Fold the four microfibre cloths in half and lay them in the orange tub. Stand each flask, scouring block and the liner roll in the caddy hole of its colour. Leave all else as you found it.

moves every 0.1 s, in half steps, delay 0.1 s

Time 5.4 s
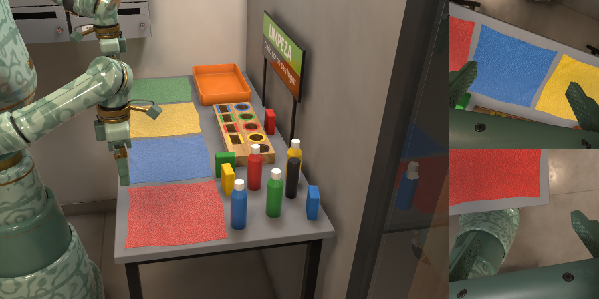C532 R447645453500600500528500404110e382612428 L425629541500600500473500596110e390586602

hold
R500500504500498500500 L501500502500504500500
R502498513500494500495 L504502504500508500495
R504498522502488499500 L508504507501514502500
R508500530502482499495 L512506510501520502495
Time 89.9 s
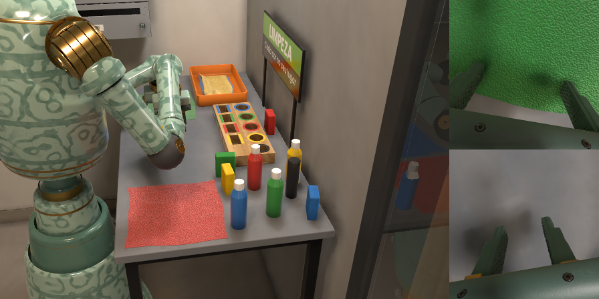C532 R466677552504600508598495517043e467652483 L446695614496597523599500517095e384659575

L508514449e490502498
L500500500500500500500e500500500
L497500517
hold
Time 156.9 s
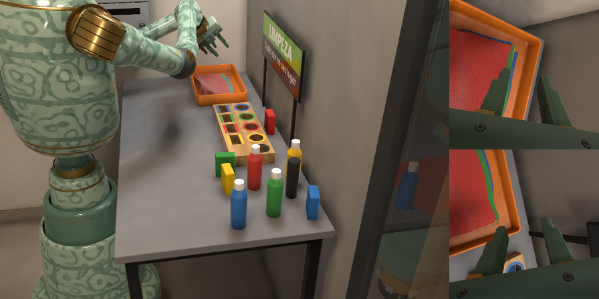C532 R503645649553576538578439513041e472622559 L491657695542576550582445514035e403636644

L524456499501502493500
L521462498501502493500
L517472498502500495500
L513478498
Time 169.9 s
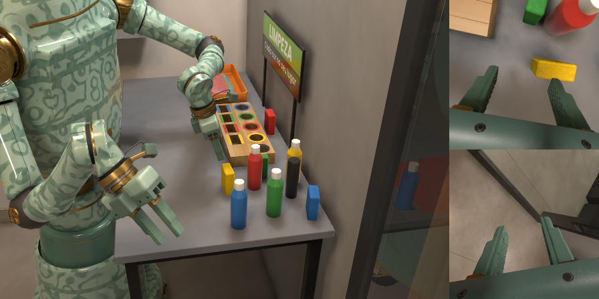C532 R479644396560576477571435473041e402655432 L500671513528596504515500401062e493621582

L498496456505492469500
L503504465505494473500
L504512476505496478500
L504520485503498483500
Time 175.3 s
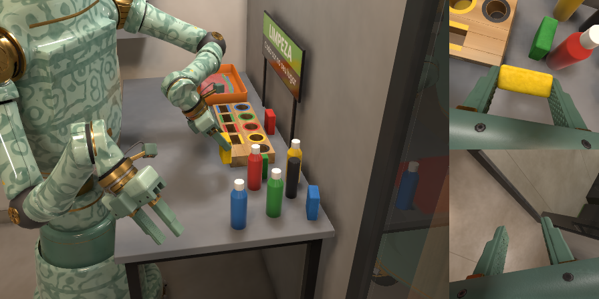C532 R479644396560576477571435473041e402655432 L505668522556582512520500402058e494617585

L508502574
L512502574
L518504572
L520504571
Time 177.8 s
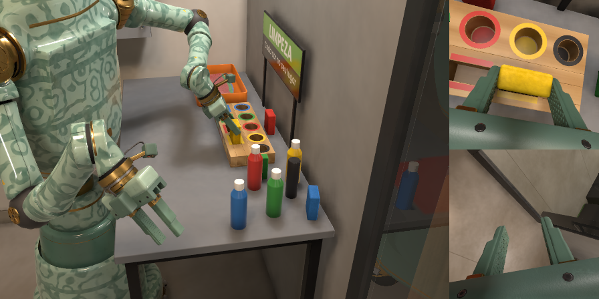C532 R479644396560576477571435473041e402655432 L513676557556582509516500401058e480610621

L500510500
L500510500
L500510500
L500510500
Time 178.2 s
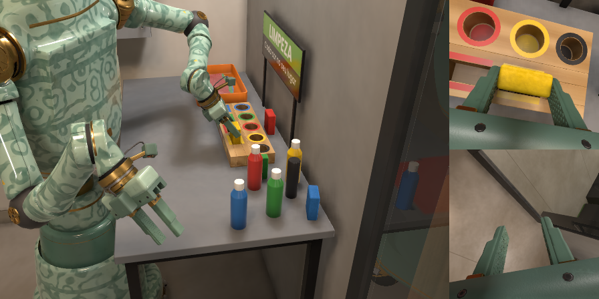C532 R479644396560576477571435473041e402655432 L513679557556582509516500401058e480611620

L498510501
L497510499
L499510498
L500500500
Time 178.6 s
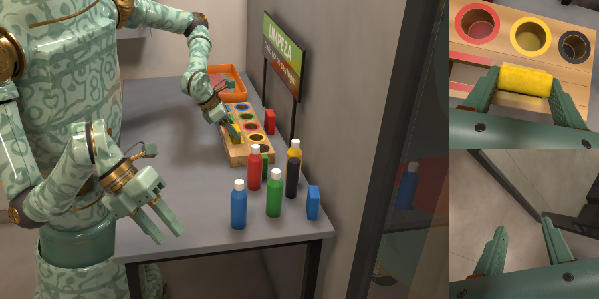C532 R479644396560576477571435473041e402655432 L513681557557582509516500401058e479612620

hold
hold
L498498501
hold
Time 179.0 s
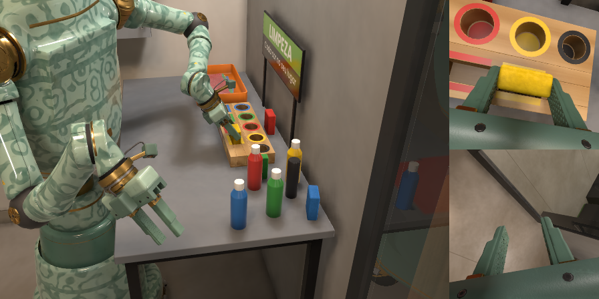C532 R479644396560576477571435473041e402655432 L513681557557582509516500401058e480612620

hold
L500500500500500500509
hold
hold
hold
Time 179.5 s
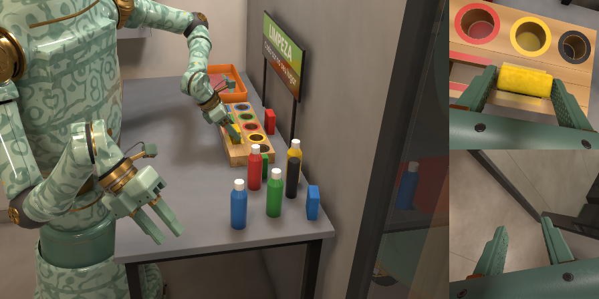C532 R479644396560576477571435473041e402655432 L513681557556582509516500401067e479612620

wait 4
L495486498
L492472497500500500503
L493460499
L494452501
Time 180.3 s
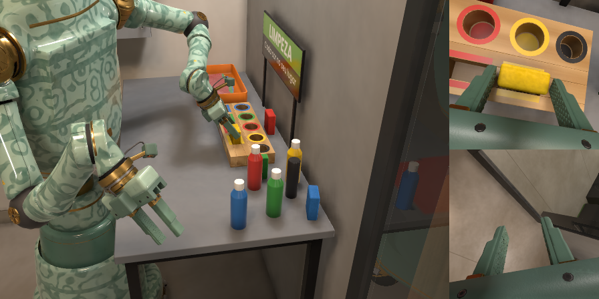C532 R479644396560576477571435473041e402655432 L512678557556582509516500401069e479611621

L498460505499500498500
L504472513501500497500
L515480530502502495500
L525486550502502495503
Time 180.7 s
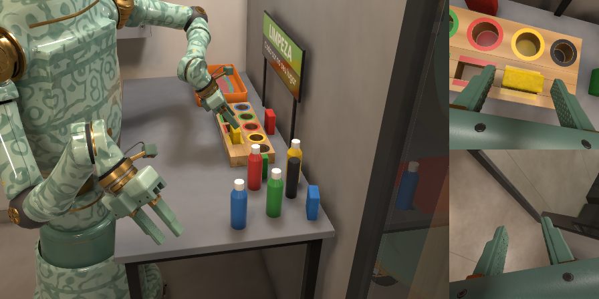C532 R479644396560576477571435473041e402655432 L512670558557581509516500401070e479607623

L534490564500500496500
L539492570500500496500
L541494564502502495500
L545498558502502495500
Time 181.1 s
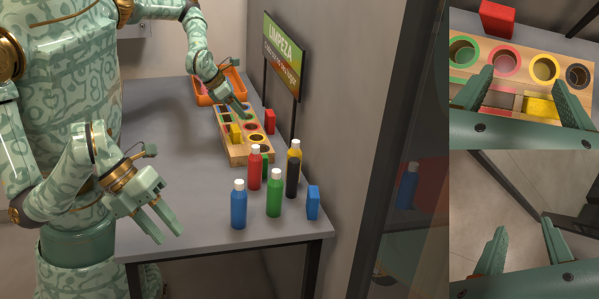C532 R479644396560576477571435473041e402655432 L519667571560579509515500401073e471600633

L545506549
L543514541499500498500
L540520531500500496500
L536522527
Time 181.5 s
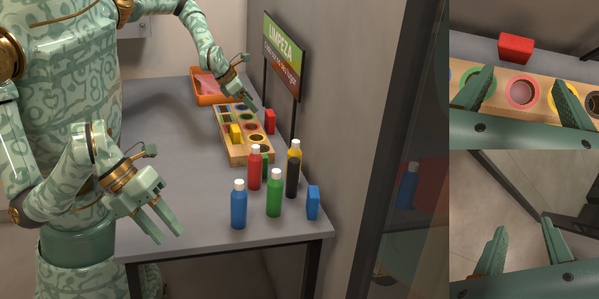C532 R479644396560576477571435473041e402655432 L529669582562578509514500401073e467596637

L525518519
L517514512
L509508504
hold
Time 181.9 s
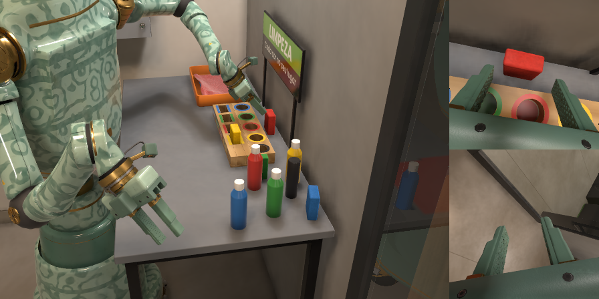C532 R479644396560576477571435473041e402655432 L536673586564577509514500401073e467597636

hold
L503502501
L507508501
L511512504
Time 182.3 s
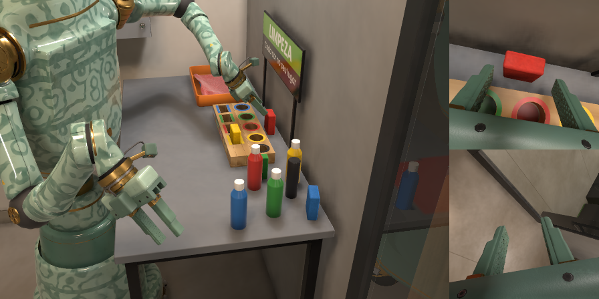C532 R479644396560576477571435473041e402655432 L537674587564577509514500401073e468597636

L515516504
L519520502
L519522502
L518522505
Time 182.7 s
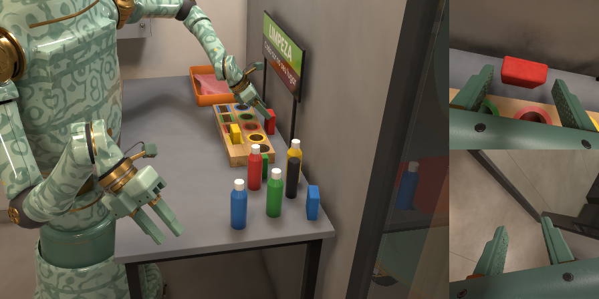C532 R479644396560576477571435473041e402655432 L540678587563577509514500401073e470600634

L517518503
L513512503
L507508501
hold
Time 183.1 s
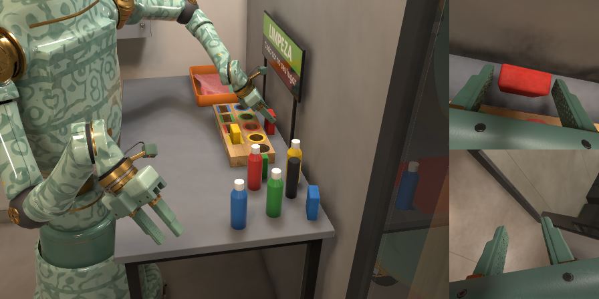C532 R479644396560576477571435473041e402655432 L544682588564577509514500401073e471602632

L500502500
hold
hold
L500498500500500500497
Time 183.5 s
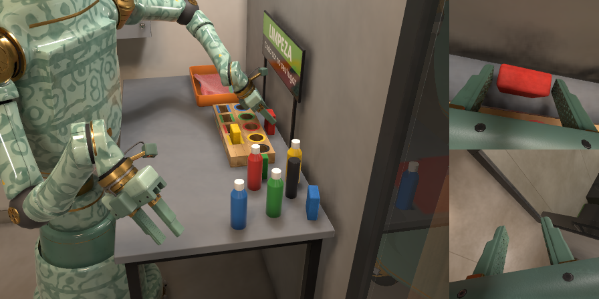C532 R479644396560576477571435473041e402655432 L544683588564577509514500401073e472602632

hold
L500498500500500500497
hold
L498498501500500500497
